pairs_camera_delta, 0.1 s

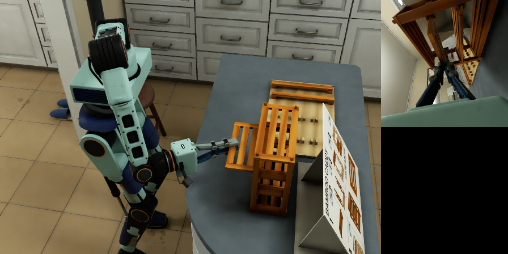R 125 55 1380, 95 -24 20, 5 74 67, 7. Base. Camera 1130, -4 -74 -67

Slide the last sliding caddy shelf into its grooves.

position x=+20 y=+2 z=-4 rotation rx=-0.1 ry=+0.2 rz=+0.3 grip=-7 | base forward=+0 left=+0 turn_left=+0.0
